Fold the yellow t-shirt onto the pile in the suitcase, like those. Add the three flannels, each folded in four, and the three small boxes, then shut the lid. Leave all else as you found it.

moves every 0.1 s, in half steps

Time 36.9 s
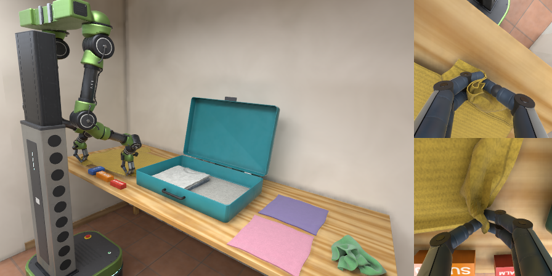C513 R376652615501600499587499451000t500492641i512507644m488507644e343555548 L279649655502600500401502512000t500506641i512493644m488492644e238550605

R509472516t500522487 L515450526501516502500
R510472517 L517450529501516502500m500519490
R511474519 L518452531500516500500
R511474519 L520452535500516500500
R512474521 L520454535500516500500
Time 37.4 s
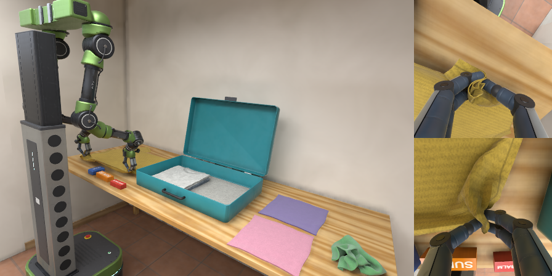C513 R378647619501600500587499451000t500492641i512507644m488507644e344555549 L282639661501600500403501523000t500506641i512493644m488492644e238550604

R512476521 L521456536500516500500
R513476522 L519458537501516502500
R515476521 L522460538501516502500
R516478523 L524462541501514502500
R514480524 L525464543500514500500
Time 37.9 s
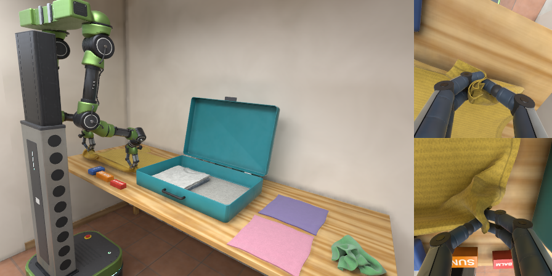C513 R381642623501600499587499451000t500492641i512507644m488507644e346556551 L287631668501600500406501533000t500506641i512493644m488492644e242552606

R514480524 L523466544500514500500
R515480526 L523468544500516500500
R515482526 L526470545502516499500
R515484526 L526472545503516501500
R515486526 L526474545503516501500
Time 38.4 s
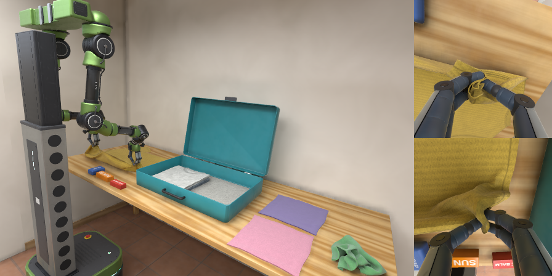C513 R384639628501600499587499451000t500492641i512507644m488507644e348557554 L292625677501600500410501543000t500505641i512493644m488492644e247554609

R515486526 L525476543501516502500t500480488
R513488522501502502500 L523480540500514500500
R511490519 L517484534500510500500
L511488523
R504496507
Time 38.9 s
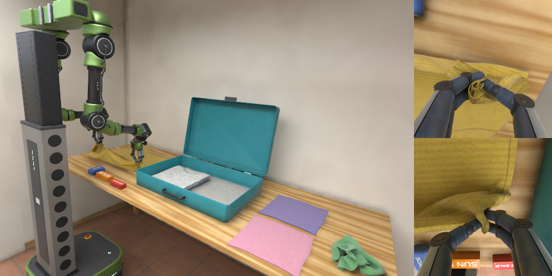C513 R386637633500600500587500450000t500492641i512507644m488507644e351557558 L296622684501600500413501549000t500505641i512493644m488492644e252555613

Lt500480488i500519490
hold
hold
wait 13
R503500501 L507502508500504500500
R505502504 L513506518500506500500
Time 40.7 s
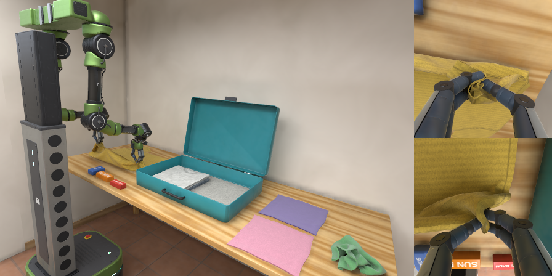C513 R386637633500600500587500450000t500492641i512507644m488507644e351557558 L297622685501600500414501550000t500505641i512493644m488492644e252556614

R508504507 L521510527500510500500
R511506510500502500500 L525514534500514500500
R513508514 L528516539500516500500
R513510514 L530520543500518500500
R514512513502502499500 L531522545502518499500
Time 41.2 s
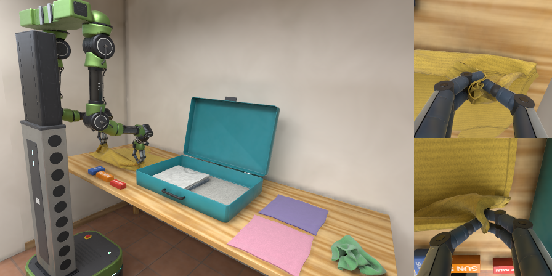C513 R389639635500600500586500449000t500492641i512507644m488507644e353558561 L302625692500600499419501558000t500505641i512493644m488492644e257557619

R514510513502504499500 L532522544502518499500
R514512513 L531524542502518499500
R513512514 L529526541500518500500
R512514512500502500500 L529528541501518502500
R512514512 L529530541501518502500
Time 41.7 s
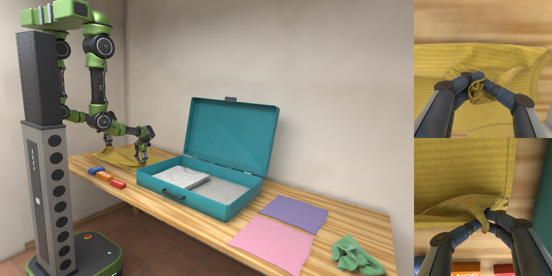C513 R392641638500600500585500448000t500492641i512507644m488507644e356558564 L308630701500600499427501568000t500505641i512493644m488492644e264558625

R512516512500502500500 L528532539502518499500
R512516512500502500500 L528534539502518499500
R512518512500504500500 L527536538502518499500
R512518512 L526536536502518499500
R511520510 L525538534500520500500
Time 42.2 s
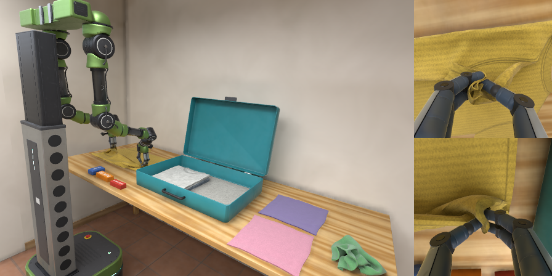C513 R394645641500600500584500446000t500492641i512507644m488507644e359558567 L314638709500600500435500576000t500505641i512493644m488492644e270558632

R510520508500502500500 L524540533500520500500
R510522508 L524542533500520500500t500480488
R510522508500504500500 L522544529502520499500
R508522507 L518544527502520499500
R508520507502504499500 L517544525502520499500
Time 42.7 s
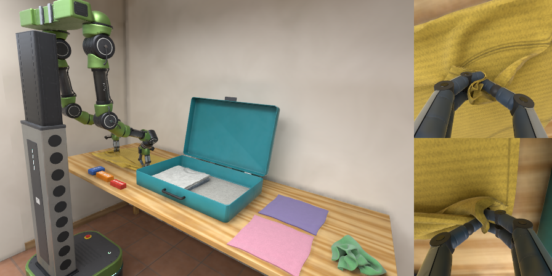C513 R396649643500600500583500445000t500492641i512507644m488507644e361558571 L318646715500600500447500585000t500504641i512493644m488492644e275557639

R507520505 L514540520502518499500
R505518504 L512534516502514499500
L506522510500510500500
L503512505
hold
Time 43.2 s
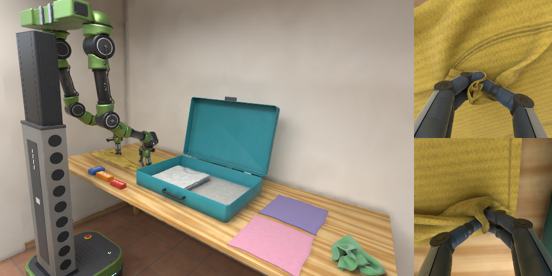C513 R397652644500600500583500444000t500492641i512507644m488507644e363558573 L320652718500600500454500589000t500504641i512493644m488492644e279556643

hold
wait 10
R501496497497500502500 L496494498499500503500
R500494496491500505500 L494490494496500505500
R499492494486500508500 L492486493491500508500
R498490492483500510500 L489484490485500511500
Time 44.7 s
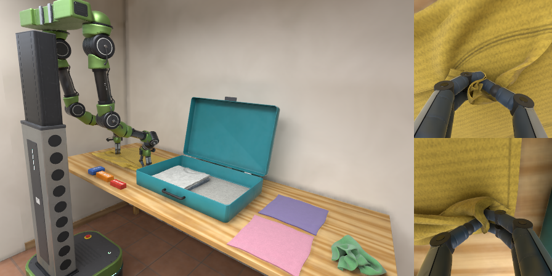C513 R397651643498600497583500444000t500492641i512507644m488507644e364557574 L320651717498600498454501589000t500504641i512493644m488492644e279556644

R494488490480500514500 L488482491484500512500
R496488489479500515500 L487480489482500513500
R494488490479500515500 L487480489481500511500
R496488489479500515500 L486482487479500512500
R495490491479500515500 L486486487479500512500
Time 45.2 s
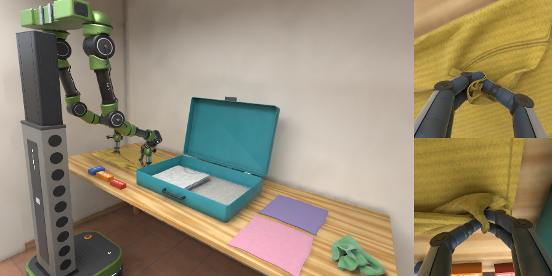C513 R396649641489598484583500444000t500492641i512507644m488507644e368557580 L317648715490599486453508588000t500504641i512493644m488492644e281555646

R494492490477500516500 L487490486482500513500
R495494491476500514500 L488492488482500513500m500520490
R495496491478500513500 L487496486482500513500
R494498490478500513500 L488496488482500513500
R494498490479500515500 L486498487482500513500
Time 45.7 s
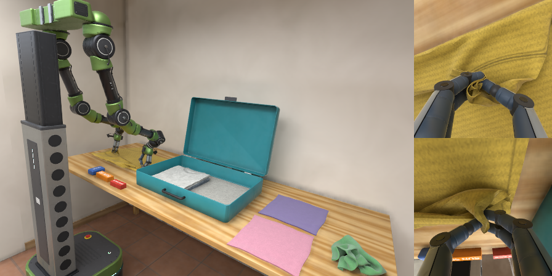C513 R395649639479593469583500444000t500492641i512507644m488507644e374554587 L315646712482595474452515587000t500504641i512493645m488492644e284554651

R494498490479500515500 L488498488482500513500
R494498490479500515500 L488498488482500513500
R495498491482500513500 L489498490483500510500
R496498493484500509500i500482491 L490496492486500508500
R497498495490500506500
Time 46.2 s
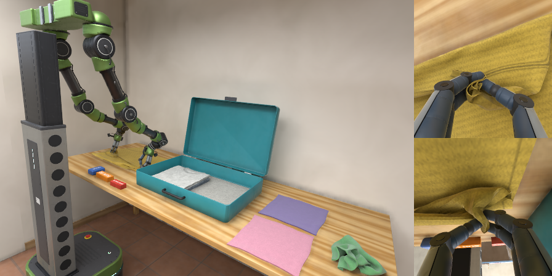C513 R393648637471585457583500444000t500493641i512507644m488507644e381550596 L313646710475589463451521584000t500504641i512493645m488492644e288551656

hold
hold
hold
hold
R499498498
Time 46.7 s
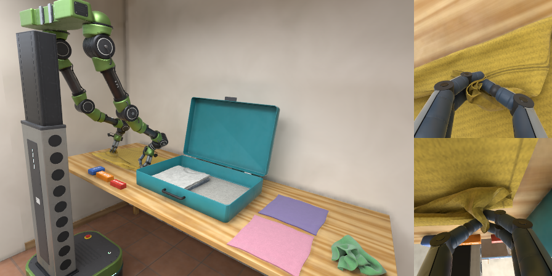C513 R393648637470584455583500444000t500493641i512507644m488507644e382549598 L312646710474588461450522584000t500504641i512493645m488492644e289551657

L498498497
R496496493502500499500 L495490491504498500500
R493492488503500498500 L488482484508496498500
R487490482505500497500 L483470475514490496500
R485486479507500496500 L478462471518488494500
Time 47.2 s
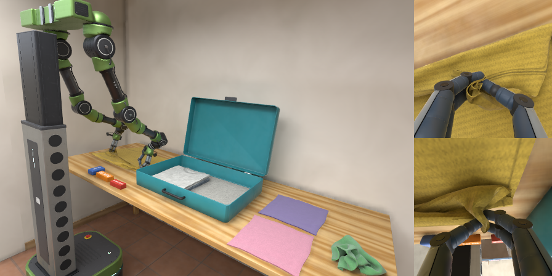C513 R392647636470585456583500444000t500493641i512507644m488507644e380551594 L311643708476590465448519583000t500504641i512493645m488492644e285553652

R483484475507500496500 L475456466519484493500
R483482475507500496500 L474454464521484492500
R483484475506500494500 L473454462522484494500
R485486474506500494500 L472456461522484494500
R485488474506500494500 L471460459520484495500
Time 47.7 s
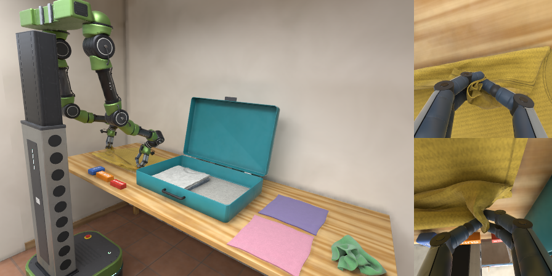C513 R389645631473588460583500444000t500493641i512507644m488507644e372555584 L306635701484596476440510579000t500504641i512493644m488492644e274557637

R485490474507500496500 L470462457516482495500
R484492472507500496500 L468466454512482497500
R484492472509500495500 L467470452510482497500
R485494474509500495500 L467472452510482497500
R485494474507500496500 L467474452510482497500
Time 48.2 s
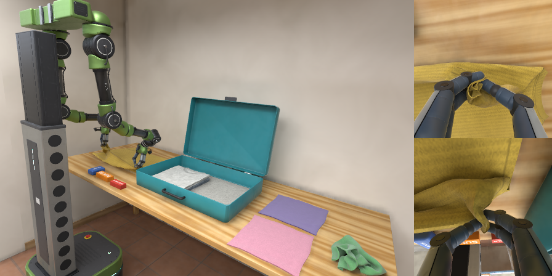C513 R386643627476591465583500443000t500493641i512507644m488507644e365557575 L300629693489598483431505572000t500504641i512493644m488492644e264558626

R485496474506500494500 L467476452511480498500
R486496476506500494500 L468476454511482498500
R487498478506500494500 L471478459509484499500
R489498481505500497500 L475480466506488499500
L484488477
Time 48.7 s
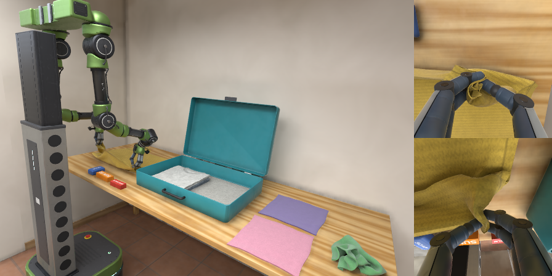C513 R384643623479593469582500443000t500492641i512507644m488507644e360558569 L295624685492599488424501565000t500504641i512493644m488492644e256557617

L490492487502496499500
hold
hold
hold
hold
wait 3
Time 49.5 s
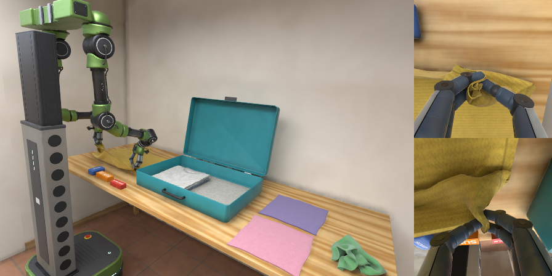C513 R384643622479593469582500443000t500492641i512507644m488507644e359558568 L294624684492599489423501564000t500504641i512493644m488492644e255556615

hold
R497502495502500499500 L494506490502496499500
R494504490505498497500 L488510479504490500500
R489506485507498496500 L481518467506484499500
R487506482510498494500 L477520460508478498500
R484508481511498491500 L474524455508474498500
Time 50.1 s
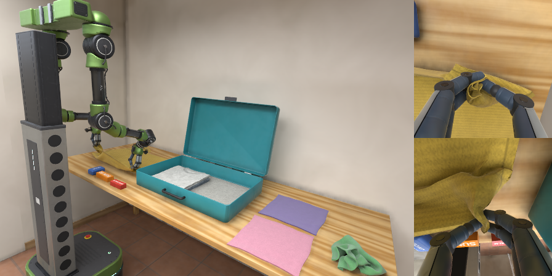C513 R382644621481594473583500444000t500493641i512507644m488507644e357558565 L292627679494599491418500557000t500504641i512493644m488492644e252555613

R484510481511498491500 L472526452509472495500
R484510481511498491500 L471526450509472495500
R484510481512498493500 L471526450509472495500
R486510480512498493500 L471528450508474498500
R486512480512498493500 L471528450508474498500
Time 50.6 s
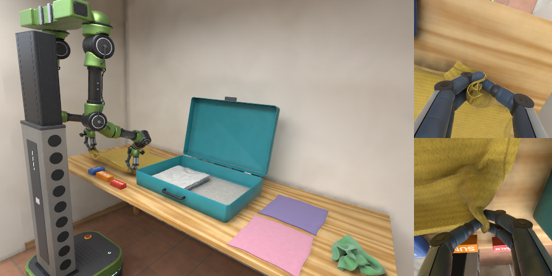C513 R379646617487597480584500445000t500493641i512507644m488507644e351557559 L286632670498600496409500541000t500504641i512494644m488492644e245553607

R486512480514496492500 L472530452508472498500
R484512481514496492500 L472532452508472498500
R484514481514496492500 L474536455505474497500
R484514481514496492500 L476540459503476498500
R487516482513496490500 L479542459502476499500
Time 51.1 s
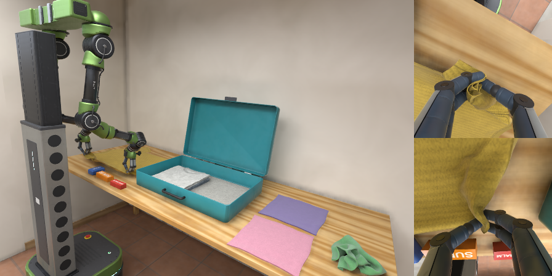C513 R377649614492599489585501447000t500493641i512507644m488507644e346556553 L281639661500600500403500524000t500504641i512494644m488492644e239550604

R487516482513496490500 L478546462500476500500
R488518484513496490500 L479546464500478500500
R488518484514496492500 L481548467500478500500
R489518485514496492500 L482546469500480500500
R489518485512496493500 L484544472500480500500
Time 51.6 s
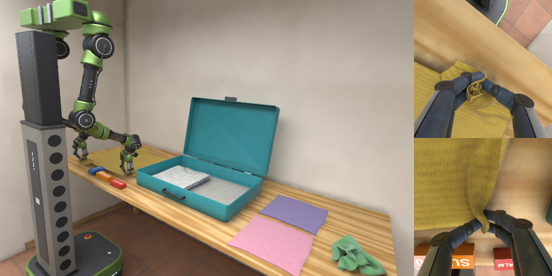C513 R374652611498600497587500450000t500493641i512507644m488507644e342555548 L278648654500600501400500509000t500504641i512494644m488492644e238550605

R491516489509496495500 L485542479
R495516491 L486536485
R497510495 L490526492
hold
hold
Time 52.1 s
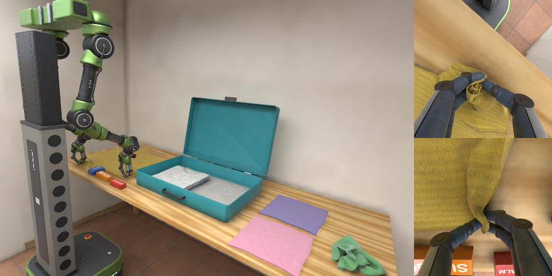C513 R374655610500600500587500451000t500493641i512507644m488507644e340554547 L276654652500600500400500505000t500504641i512494644m488492644e238550605

hold
L499500498
hold
Rt500520489i500483492m500483492 Lt500482489i500517491m500518491
R502500499t500517491i500486493m500486493 Lt500487494i500513494m500514494
R503500498t500516492i500487494m500487494 L497500499t500490495i500511495m500512495
R505500497t500511495i500491496m500491496 Lt500494498i500507497m500508497
R505500497t500499501i500502500m500502500 Lt500505502i500498500m500499500
R505500497t500491503i500508502m500508502 L497500499t500512504i500491502m500493501
